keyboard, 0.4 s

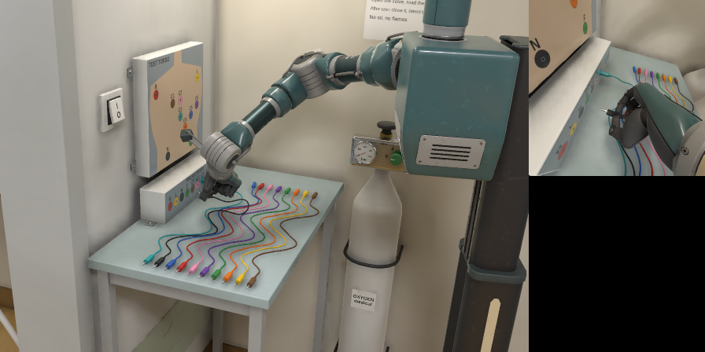R -117 611 1423, -37 91 18, 44 0 90, 1, tips 18 34 106, 19 55 108, 6 45 62, -10 43 56, -22 42 51. Base. Camera 656, 2 36 93, 100 -4 0

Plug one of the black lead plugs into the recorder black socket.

> a11 f13 s3 q1 x1
